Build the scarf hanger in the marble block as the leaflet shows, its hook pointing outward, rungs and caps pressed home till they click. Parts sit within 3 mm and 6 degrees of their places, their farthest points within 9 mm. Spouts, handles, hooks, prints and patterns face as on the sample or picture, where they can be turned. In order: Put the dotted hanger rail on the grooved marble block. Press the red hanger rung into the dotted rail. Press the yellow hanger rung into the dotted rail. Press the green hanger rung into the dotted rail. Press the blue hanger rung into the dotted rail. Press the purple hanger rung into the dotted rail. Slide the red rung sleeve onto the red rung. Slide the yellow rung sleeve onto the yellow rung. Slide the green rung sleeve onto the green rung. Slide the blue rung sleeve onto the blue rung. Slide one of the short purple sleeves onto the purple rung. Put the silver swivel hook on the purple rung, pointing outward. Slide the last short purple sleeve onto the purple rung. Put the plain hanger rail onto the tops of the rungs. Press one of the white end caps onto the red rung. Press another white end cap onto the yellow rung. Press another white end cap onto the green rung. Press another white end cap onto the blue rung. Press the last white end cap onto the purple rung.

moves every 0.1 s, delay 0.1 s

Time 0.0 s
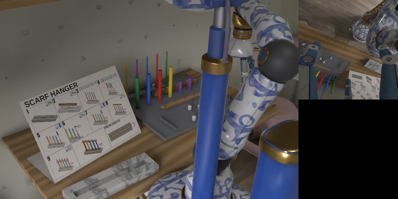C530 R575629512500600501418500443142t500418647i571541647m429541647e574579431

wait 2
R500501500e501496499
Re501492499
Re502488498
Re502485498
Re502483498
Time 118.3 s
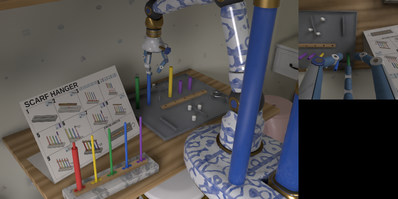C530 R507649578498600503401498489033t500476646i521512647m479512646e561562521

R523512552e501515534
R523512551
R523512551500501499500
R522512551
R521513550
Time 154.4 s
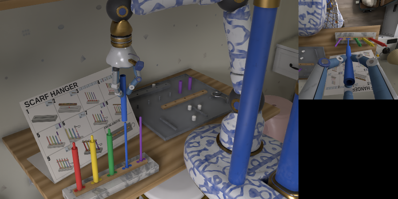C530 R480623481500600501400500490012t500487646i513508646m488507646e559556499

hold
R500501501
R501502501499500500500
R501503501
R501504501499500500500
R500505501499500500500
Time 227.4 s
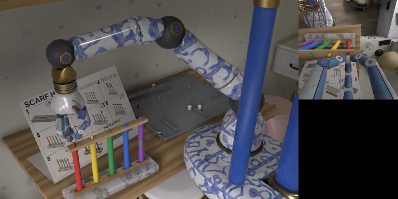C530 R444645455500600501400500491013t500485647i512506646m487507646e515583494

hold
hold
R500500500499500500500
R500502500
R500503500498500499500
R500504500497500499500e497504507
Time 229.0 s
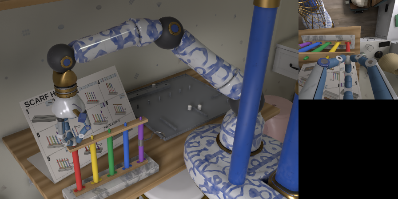C530 R444650455500600497400500491013t500485647i512507646m487507646e514584497

Rt500499500i501500500m500501500
Rt500499500i501501500m499501500
Rt500498500i502501500m498501500
Rt500498500i502501500m498501500
Rt500497500i502501500m498501500
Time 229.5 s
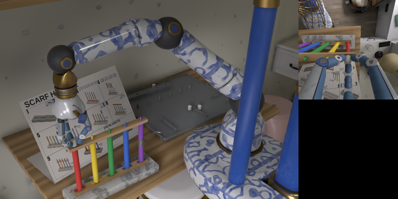C530 R444650455500600497400500491018t500483647i514508647m485509646e514584497

Rt500498500i503502500
hold
hold
R501499500
R501494501
R500488501t500503500i497498500m502499501
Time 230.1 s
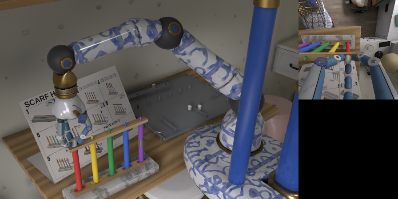C530 R444650455500600497400500491023t500481647i517510647m484509646e514584497

R500487501t500506500i496497500m503498501
R501490500i496497500m504498500
R500494500t500506500i495497500m505497500
R500497500t500505500i495498500m505497500
Rt500505500i495498500m505497500
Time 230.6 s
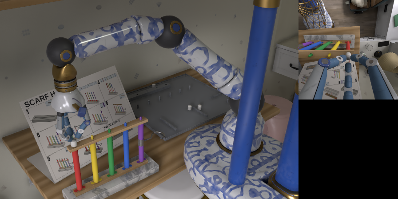C530 R444645455500600497400500491011t500487647i512507647m488507647e515583496

R500501501t500506500i495497500m505497500
R500502501t500506500i495497500m505497500
R500503500i495497500m505497500
R501504500t500504498i495497497m505497497
R501505500t500506497i493496496m507496496
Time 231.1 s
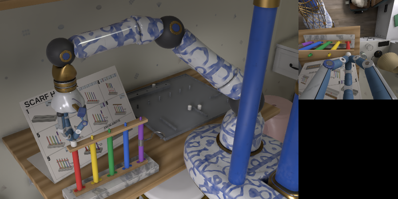C530 R444646455500600497400500491000t500493648i507504648m493504648e515583496

R500507500
R500510500t500508496i490494495m510494495
R500512500
R500513500
R500514500
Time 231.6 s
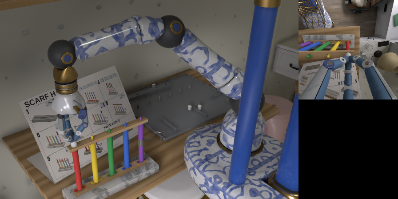C530 R444646455499600497400499491000t500494647i507504647m493504647e515583496

hold
hold
R500509500
R501504501
R504496506t500503498i495497497m505497497
R510488513500501499500t500493499i504502498m496502498
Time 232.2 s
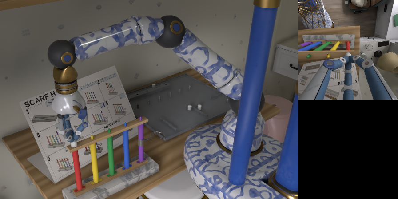C530 R444646456500600497400500491000t500494647i507505648m494504648e516583497

R519488526500503499500t500487500i510505499m490505499
R525494535500504499500t500488500m490506500
R529503541500504499500m492505501e532477528
R531509543501504500500e534479526
R532513544501504500500
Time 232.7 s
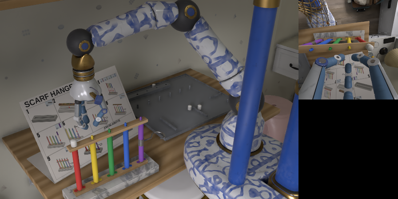C530 R457645474500600498400500497022t500481647i516509647m484510647e530571509

R532514543501505499500
R532515542500505499500
R532517541500505499500
R532517541500504499500
R532517541501504500500
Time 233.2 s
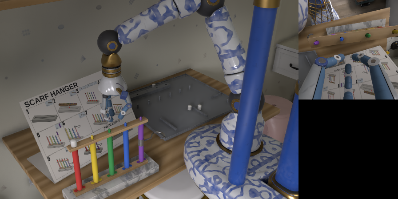C530 R474654496500600498400500506023t500480647i517510647m483510647e548563514

R532517542501505500500
R532517542501505499500
R531517542501505499500
R531517541500505500500e518496503
R532517541500504500500
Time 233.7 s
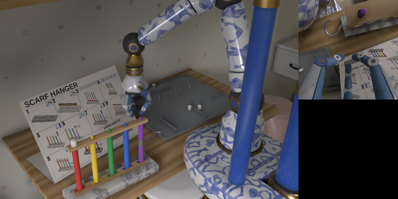C530 R491663518500600499401500515023t500480647i517510647m483510647e561559513

R532517542501504500500
R531517541501505500500
R531517541501505499500
R532517542501505499500
R531518542501505500500
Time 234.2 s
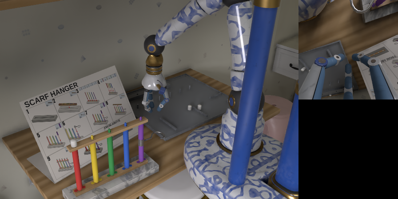C530 R508672540500600499403500523023t500480647i517510647m483510647e567559517

R531518541501504500500
R531517542501504500500
R531517542501505500500
R531517542501505500500e512510524
R530517542501505500500e513512526
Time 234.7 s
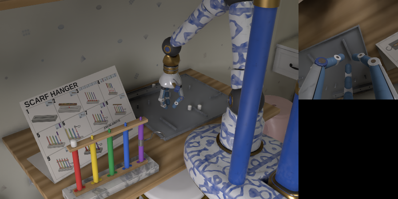C530 R525682562500600500405500531023t500480647i517510647m483510647e572563528

R531518542501504499500
R531518542501504499500
R530517542501505500500
R529516540501505500500
R527515537501504500500
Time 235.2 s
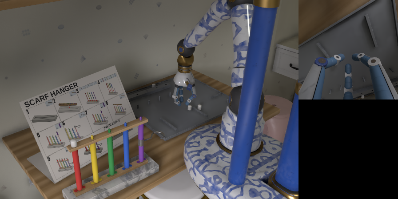C530 R542691584500600500408500539023t500480647i517510647m483510647e579571542

R519512528501503500500
R512507518
R505503508
R502501502
hold
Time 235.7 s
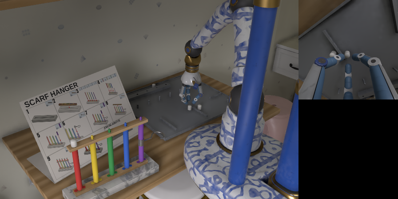C530 R548695592500600500409500541023t500480647i517510647m483510647e582575546

R500499500
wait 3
R500502500
R500505500
R499509500
R499512499500501499500
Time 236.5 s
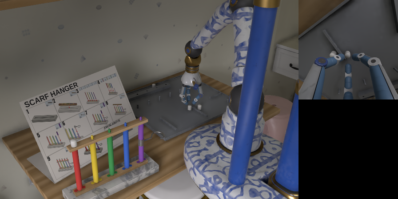C530 R548696592500600500409500541023t500480647i517510647m483510647e582575547

R500513499
R500511500
R500507500
R500504500
hold
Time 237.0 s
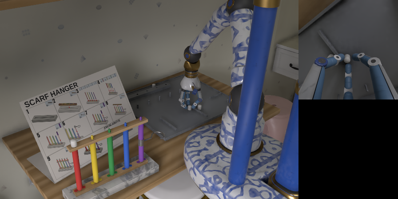C530 R548702592501600500409500542023t500480647i517510647m483510647e580578550

hold
R500500500t500504500i497498500m503498500
Rt500506500i495497500m505497500
hold
Rt500506500i495497500m505497500
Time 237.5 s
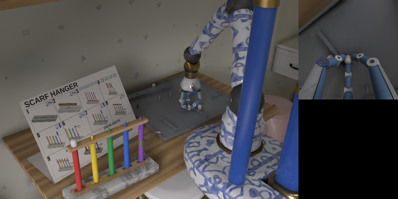C530 R548702592501600500409500542016t500485647i513508647m486509647e580578550

Rt500500499i495497499m501499499
Rt500504498i496498498m505497497
Rt500508496i491495495m510494494
Rt500510496i490495494m512493494
hold
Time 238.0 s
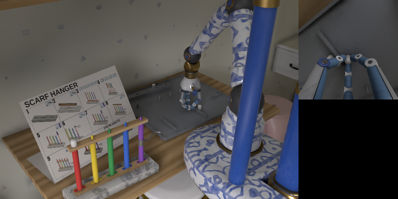C530 R548702592501600500409500542013t500486647i512507647m487508647e580578550

hold
R500495499
R498489497500499500500
R493479490500498500500
R487471482500498500500
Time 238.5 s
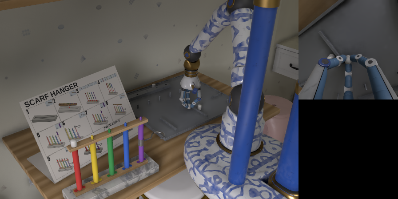C530 R546697590501600500409500541012t500486647i511507647m487508647e580575547

R480467473500497500500t500509496i490494494m511492494e497478473
R475467466499496500500t500510495i489494493m513491493e495479470
R472469462499495500500t500511495i487493493m514490492e492480469
R471471460499495500500t500512494i487493492m515490491e491482469
R471473459499495500500
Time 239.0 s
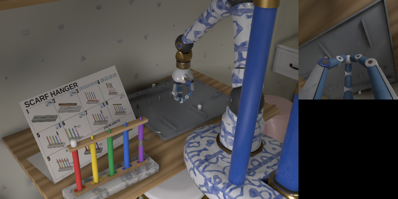C530 R533681573501600501406501534012t500486647i511506646m487508647e576564531

R470473459499495500500
R470473459499495500500
R470474459499496500500
R470474459498495500500
R469474459498495500500
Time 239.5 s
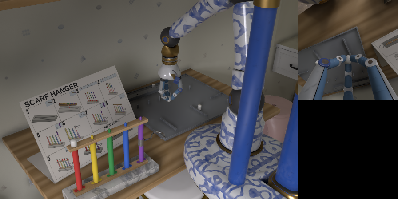C530 R518667551501600501403501526012t500486647i511506646m487508647e572557514

R469475459499495500500
R469475459499495500500
R469476459499495500500
R469477458498495500500
R469477457499495500500
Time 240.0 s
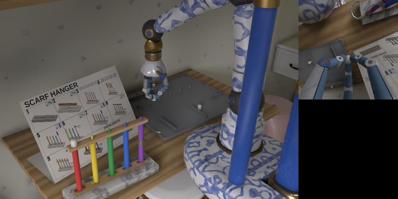C530 R501654530502600500401502517012t500486647i511506646m487508647e569555505

R469478457499495500500
R469480457499495501500e489503510
R469482457499495501500e485505514
R469484456499495501500
R469486455499495500500
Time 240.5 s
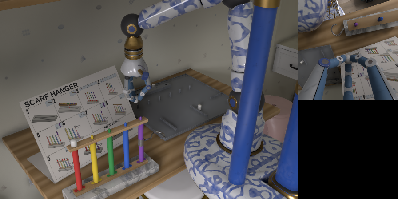C530 R485644507501600500400501508012t500486647i511506646m487508647e562557509

R469489454500494501500
R469492454500494501500
R469494453500495501500
R469495453500495501500
R469498453500495501500
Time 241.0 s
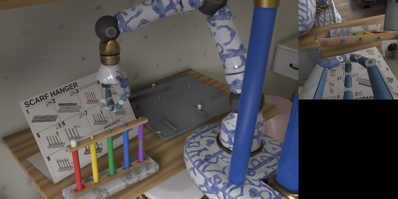C530 R468639482501600500400501498012t500486647i511506646m487508647e542564511

R471502454500495501500
R475509460500495501500
R481513470500496502500
R489512482
R496509493
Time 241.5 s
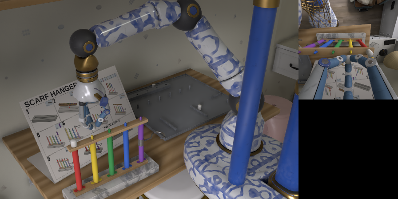C530 R456643464500600501400500491012t500486647i511506646m487508647e526573504

R499504499t500510495i489495494m512491493
R500501500t500508496i491496496m510492494
Rm511492494e499502504
hold
Ri491495495
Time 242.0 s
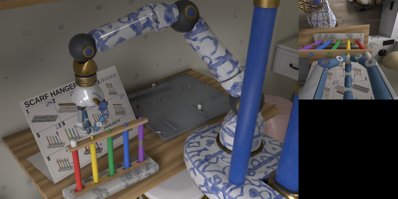C530 R456645464499600501400499491012t500486647i511507647m487508647e526574505

hold
hold
hold
R500501501499499499500
R500503500
R500504500498500499500
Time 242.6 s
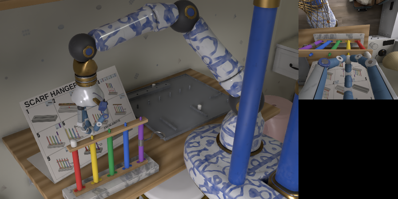C530 R456645464500600500400500490012t500486647i511507646m487508647e525574505

R500504500498501499500
R500504501
R500505501499500499500
R500505500
R500504500
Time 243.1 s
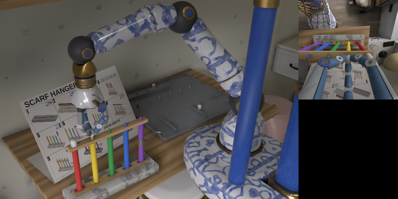C530 R456647464502600497400501491012t500486647i511507646m487508647e524576506

R500503500
hold
hold
hold
R501502500
R500504500t499507497i493497497m508495496
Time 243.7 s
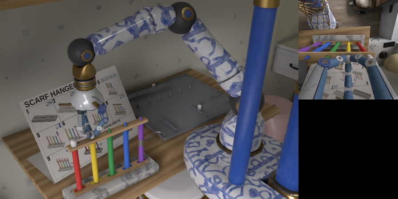C530 R456649464502600497400502491012t500486647i511507646m487508647e524576506

Rt500502499i498499499m503498499
Rt500499500i501500500m499500500
Rt500498500i501501500m499500500
Rt500498500i501501500m498501500
Rt500498500i502501500m498501500
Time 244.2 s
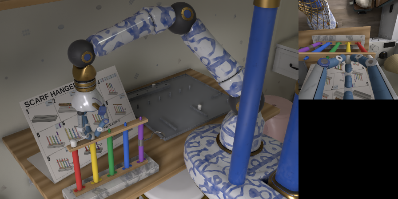C530 R456650464502600497400502491016t500484647i513507647m486508647e524576506

Rt500496500i504502500m496502500
Ri503502500m497501500
Rm498501500
Ri501501500
R501499500m501500500
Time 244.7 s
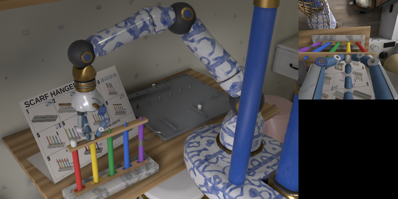C530 R456650464502600497400502491024t500480647i516509647m482510647e524576506

R501494500
R500489501t500504500i497498500m504498500
R500488501t500506500i495497500m506497500
R500490500t500506500m506497500
R500493500t500506499i495497499m506496499
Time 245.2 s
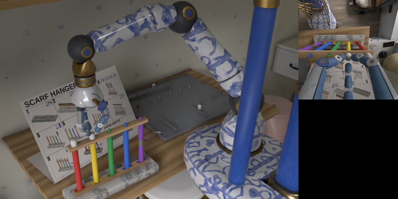C530 R456645464502600497400501491014t500485647i513507647m487508647e525575506

Rt500506499i495497499m506496499
Rt500506500i495497500m506496499
R500501500m505497500
R500502500t500504500i496498500m505497500
R501503500t500505500i495497500
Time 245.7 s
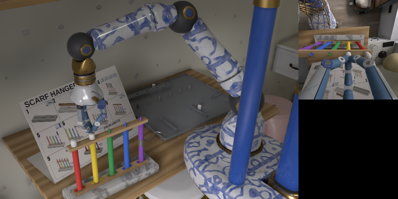C530 R456645464502600497400502491001t500491647i508504647m493504648e525575506

R501504500t500505498i495497497m505497497
R500505500t500506497i494497496m506496496
R500507500t500506497i493496496m507496496
R500510500
R500512500t500507497i491495496m509495495
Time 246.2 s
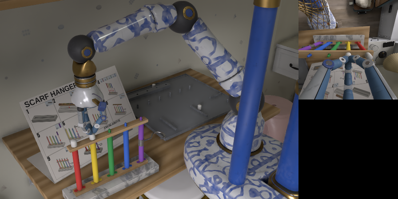C530 R456647464501600497400501491000t500493647i507503647m494503647e525575506

R500513500t500508496i490495495m510495495
Rm510495495
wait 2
R501509501
R501503502
R505495507501499499500t500503498i495498497m505498497
R511488514501498500500t500494499i503503499m496503499
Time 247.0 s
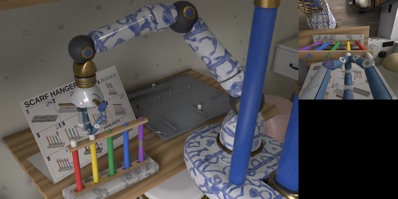C530 R456646464501600497400501491000t500493647i507504647m494504647e526574506

R521489527500497500500t500487499i510506499m489506499
R527496537500496500500t500488500i510506500m489506500
R531506543500496500500e537482520
R533512544500496500500
R533515545500495500500
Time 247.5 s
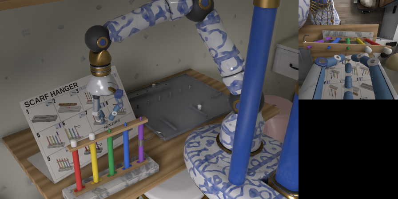C530 R469645481500600498401500485022t500480647i516510646m484510647e544565514

R533516544500495500500
R533517543501495499500
R533517543501496499500
R533518542501496500500e529493500
R534518542501495500500
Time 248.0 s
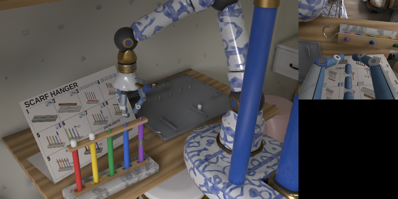C530 R486654504500600499403500476024t500480647i517510647m483510647e561559515

R534518542500495500500
R534518542500495500500
R534519543501495500500
R534518542501495499500
R534518542501496499500
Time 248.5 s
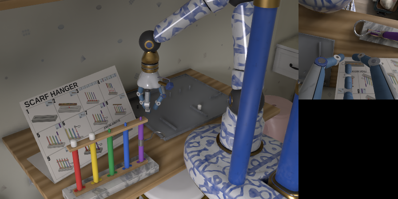C530 R504664526500600499406500467024t500480647i517510647m483510647e572558516

R534518542501496500500e517504515
R534519542501495500500
R534519542501495500500
R533518542501495500500
R533518542501495500500
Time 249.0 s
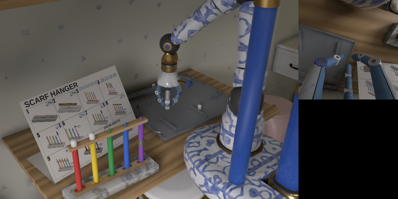C530 R523674548500600499409500459024t500480647i517510647m483510647e582561526

R534518542501495500500
R534518543501495500500
R533518543502495499500
R533519542502495499500e521518523
R533518543501495500500
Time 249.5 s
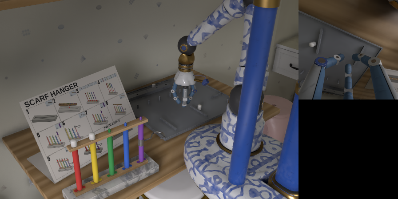C530 R541684570500600500413500450024t500480647i517510647m483510647e593569538

R534518543501495500500
R533518542502496499500
R530517538502496499500
R522512529501497500500
R514507518501498500500
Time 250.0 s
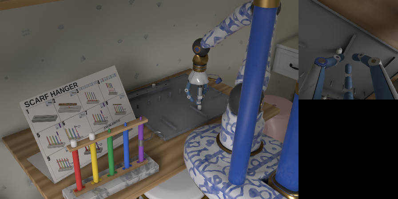C530 R558693591500600500418500443024t500480647i517510647m483510647e603580547

R506503509
hold
R500500501
hold
hold
hold
